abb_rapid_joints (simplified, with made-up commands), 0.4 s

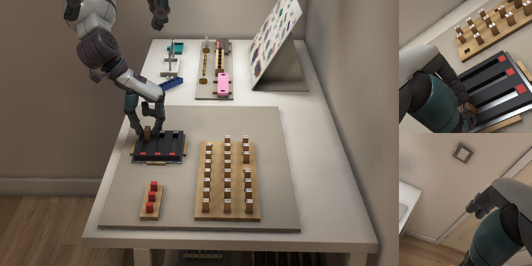R joints 99 50 -64 114 -114 94 -123, 669 -182 522, 0 0 -100, 100 0 0, 119, tips 21 -14 152, 30 130 154, 6 130 155. L joints 94 67 -123 122 20 -59 99, 545 339 57, 0 2 -100, -97 -24 0, 9, tips 21 -37 153, 23 -78 155, 9 -55 81. Torso joints 551. Camera 984 -1036 768, -19 87 -45, 98 21 -1
T_ROB_R: MoveAbsJ [99.2,50.0,-64.3,113.8,-114.1,94.3,-122.7], v10, fine, tool0;
T_ROB_R: g_MoveTo 119.0;
T_ROB_R: Set_thumb [21.3,-13.6,151.9];
T_ROB_R: Set_index [30.0,129.6,153.6];
T_ROB_R: Set_middle [5.7,130.3,154.5];
T_ROB_L: MoveAbsJ [93.9,67.5,-122.8,121.8,20.5,-58.6,99.4], v10, fine, tool0;
T_ROB_L: g_MoveTo 9.0;
T_ROB_L: Set_thumb [20.9,-37.4,152.8];
T_ROB_L: Set_index [23.4,-78.5,154.9];
T_ROB_L: Set_middle [9.0,-55.2,80.6];
Set_torso [551.0];

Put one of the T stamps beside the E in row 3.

T_ROB_R: Set_index [30.0,129.5,153.6];
T_ROB_R: Set_middle [5.7,130.2,154.5];
T_ROB_L: MoveAbsJ [94.1,67.5,-122.6,121.7,20.8,-58.6,99.2], v10, fine, tool0;
T_ROB_L: g_MoveTo 8.1;
T_ROB_L: Set_thumb [21.1,-37.1,152.8];
T_ROB_L: Set_index [23.2,-78.7,154.9];
T_ROB_L: Set_middle [9.0,-53.1,90.8];
